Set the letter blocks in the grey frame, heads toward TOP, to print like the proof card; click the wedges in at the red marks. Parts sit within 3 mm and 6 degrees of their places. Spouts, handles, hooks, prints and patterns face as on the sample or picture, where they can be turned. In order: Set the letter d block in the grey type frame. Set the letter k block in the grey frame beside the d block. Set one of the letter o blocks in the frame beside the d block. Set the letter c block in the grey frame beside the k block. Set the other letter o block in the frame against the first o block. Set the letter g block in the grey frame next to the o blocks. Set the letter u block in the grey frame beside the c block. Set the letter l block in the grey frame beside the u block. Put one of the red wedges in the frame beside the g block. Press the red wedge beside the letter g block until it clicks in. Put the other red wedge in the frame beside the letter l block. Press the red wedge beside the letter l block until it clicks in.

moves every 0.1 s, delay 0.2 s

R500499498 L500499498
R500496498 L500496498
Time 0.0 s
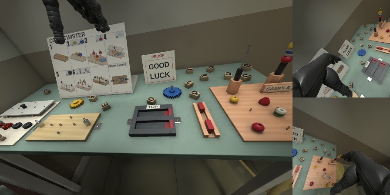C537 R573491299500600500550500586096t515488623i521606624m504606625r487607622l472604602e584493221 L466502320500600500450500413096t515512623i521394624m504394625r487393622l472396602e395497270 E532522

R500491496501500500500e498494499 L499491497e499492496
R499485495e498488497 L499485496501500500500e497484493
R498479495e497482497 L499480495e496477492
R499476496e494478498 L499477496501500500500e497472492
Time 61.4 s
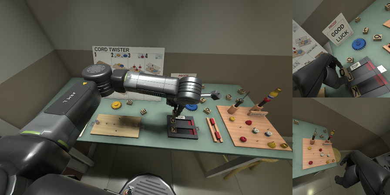C546 R626571273499600500575501566023t515521624i516573625m506543574r490541566l478539559e633561194 L541610326498599486495485401014t516473624i516432625m506455563r490457556l478458551e464560326 E514545

L500504499
hold
hold
hold
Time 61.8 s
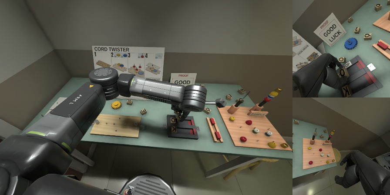C547 R626570273499600500575501566023t515521624i516573625m506543574r490541566l478539559e634561194 L544614325499599485491485402014t516473624i516432625m506455563r490457556l478458551e464562326 E514545

hold
L498499500
hold
hold
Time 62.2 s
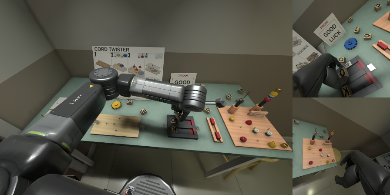C547 R626570273499600500575501566023t515521624i516573625m506543574r490541566l478539559e633561194 L544614325499599485491485402014t516473624i516432625m506455563r490457556l478458551e464562326 E514545

hold
L498506501500499501500
L498513501500498501500
L499513500
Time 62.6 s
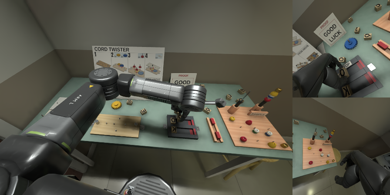C547 R626570273499600500575501566023t515521624i516573625m506543574r490541566l478539559e633561194 L543615325499599485492484402014t516473624i516432625m506455563r490457556l478458551e464562326 E514545

L499509500501499500500
L499505502
L499502502503500500500
L499501500508500499500
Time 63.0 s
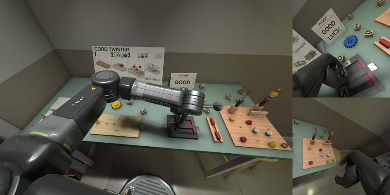C547 R626570273499600500575501566023t515521624i516573625m506543574r490541566l478539559e633561194 L543620325498599485494485401014t516473624i516432625m506455563r490457556l478458551e464565325 E514545

L499501496512500499500
L498503496510500499500
L497504497505500499500
L495505499
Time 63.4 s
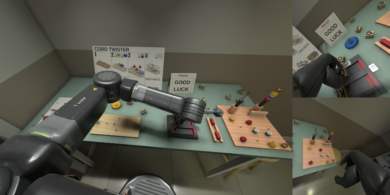C547 R626570273499600500575501566023t515521624i516573625m506543574r490541566l478539559e633561194 L543621325499600498493498400014t516473624i516432625m506455563r490457556l478458551e466565325 E514545

L493503500
L495501500
hold
hold
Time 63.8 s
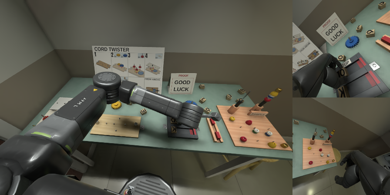C547 R626570273499600500575501566023t515521624i516573625m506543574r490541566l478539559e633561194 L541622325500600500493500400014t516473624i516432625m506455563r490457556l478458551e464566325 E514545

R498492512500498498500t500499500 Lt501490498i501510498
R496486526500496495500 L499499500t500501500i500501500
R495484540500494491500 Li500499500
R494485548500493487500 Lt500502500i500499500
R495490552500492484500 L499498500t500502500i500498500
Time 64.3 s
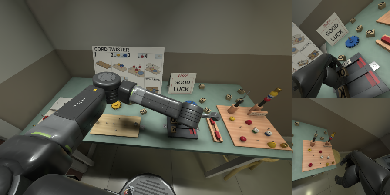C547 R625567280504600500572497569024t515520624i516573625m506543574r490541566l478539559e636551201 L541622325500600500493500400016t516474624i516430625m506455563r490457556l478458551e464566325 E514545

R496495554501491482500e499463538 L499496500t500502500i500498500
R500499553502490482500 L499492500t500502500i500497500
R504501552503490483500 L499488500t500504500i500499500m500501504r500501502l500501501e502490501
R510505550502491485500 L499481499t499504500i499499500m500502507r500502506l500501503
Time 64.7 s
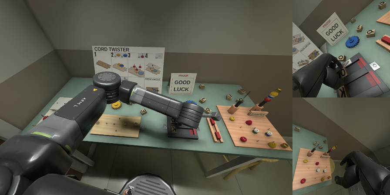C547 R625564303528596502561481577024t515520624i516573625m506543574r490541566l478539559e636535218 L541622325500600500493500400019t516476624i516428625m506455563r490457556l478458551e465565325 E514545

R515507550501493487500 L495472500500502500500m500502508r500502504l500501503
R518510549499495490500 L480467503500505500500m500500506r500503504l501502506
R518514548497497493500 L463467507500509500500m500499504r500502504l501501503
R516519547496500496500e487494541 L450476509500512500500l500500503e442483504
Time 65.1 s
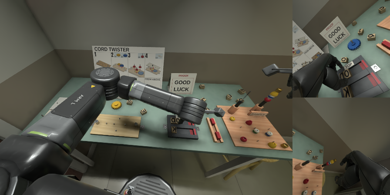C547 R631566325546589507546470584024t515520624i516573625m506543574r490541566l478539559e633530233 L540612325500600500491500400023t516480624i516427625m506457571r490459560l478460554e460559326 E514545

R514524546494503498500 L445485509500514500500m500500502l500500502e433487499
R511529544493505500500 L443490509500515500500r500500502e427492492
R508533542492506501500 L444493509500515500500e426495484
R505537539491506502500 L444494510500514500500r500499501l501500501e425496476
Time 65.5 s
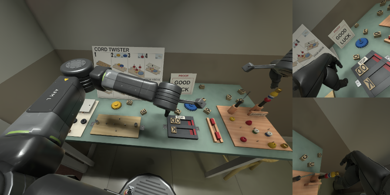C547 R638576345550587498546475585024t515520624i516573625m506543574r490541566l478539559e626528253 L519604329500600500473500404023t516480624i516427625m506456574r490461564l478461558e432554326 E514545

R502540536491506502500 L443493510500514500500r500499501e425496467
R497543530492504502500 L443492510500514500500
R494544525493501502500 L444489510500514500500
R491547518493497502500 L445488509500514500500
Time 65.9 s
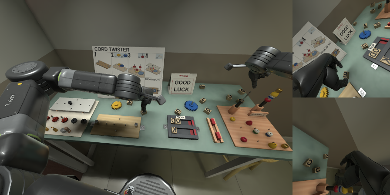C547 R640593361547587482554489584024t515520624i516573625m506543574r490541566l478539559e613537274 L495601333500600500453500412023t516480624i516427625m506457574r490460566l479461559e400552312 E514545

R490547512494495502500 L448487509500514500500
R491538506496494501500 L457488507500511500500
R493527502498494500500 L469490505500508500500
R496514500 L485494502500505501500
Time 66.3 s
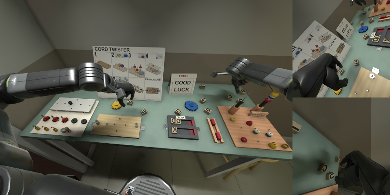C547 R636613369545586475550499586024t515520624i516573625m506543574r490541566l478539559e605549284 L473596337500600500437500423023t516480624i516427625m506457574r490460566l479461559e381551292 E514545

R499507499
R501501499500499501500
L500499499
R500498498500500500500 L500499499
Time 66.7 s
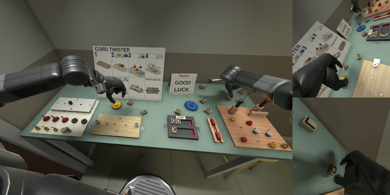C547 R634619370546585476546500589024t515520624i516573625m506543574r490541566l478539559e604551284 L467595338500600500432500427023t516480624i515427625m506457574r490460566l479461559e379551288 E514545

hold
hold
R501499499
hold
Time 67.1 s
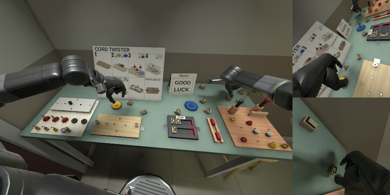C547 R634618369546585476546500589024t515520624i516573625m506543574r490541566l478539559e605551284 L467595338500600500432500427023t516480624i516427625m506457574r490460566l479461559e379551288 E514545

L501499498
hold
L501499498
hold
hold
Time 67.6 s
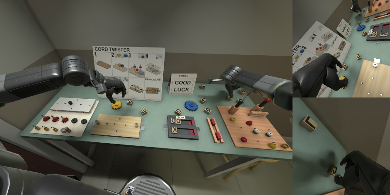C547 R634619369546585476546500589024t515520624i516573625m506543574r490541566l478539559e605551284 L467595338500600500432500427023t516480624i516427625m506457574r490460566l479461559e379551288 E514545

R500503499t500497500i499503500
R500507499501501500500
R500509499t500498500
R501509498
R501508498
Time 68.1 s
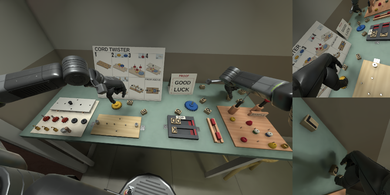C547 R634621369546585476547500588027t515518624i515576625m506543574r490541566l478539559e604552285 L467595338500600500432500427023t516480624i516427625m506457574r490460566l479461559e379551289 E514545

R501505499
hold
R500500499
hold
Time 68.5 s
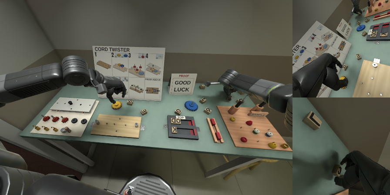C547 R634624369546585476547500588028t515518624i515576625m506543574r490541566l478539559e604554285 L467595338500600500432500427023t516480624i516427625m506457574r490460566l479461559e379551289 E514545

hold
hold
hold
R500498498
hold
R501498498
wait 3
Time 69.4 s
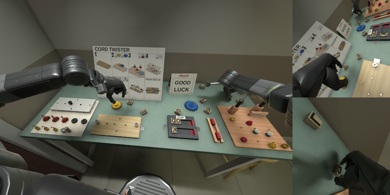C547 R634624369546585476547500588028t515518624i515576625m506543574r490541566l478539559e604554285 L467595338500600500432500427023t516480624i516427625m506457574r490460566l479461559e379551288 E514545

Rt500506500i500494500
R500500499t500511500i500489500
Rt500512500i500488500
Rt501504499i501495499
Rt501510498i502489497m500500497r500500498l501501498
R501498498t502518495i503482494r500500497
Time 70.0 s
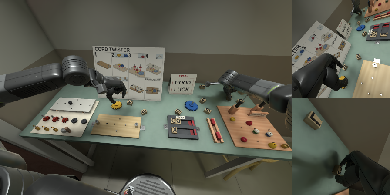C547 R634624369546585476547500588016t515525625i515569626m506543574r490541566l478539559e604554285 L467595338500600500432500427023t516480624i516427625m506457574r490460566l479461559e379551289 E514545

R500488498t502520494i503481494m500500497l501500497
R498477497t502521494i503480494m500500497r500500497l500500498
R486468490499498500500i502480494m500500497r500500497l500500498
R473465482499497501500m500500497l500500498
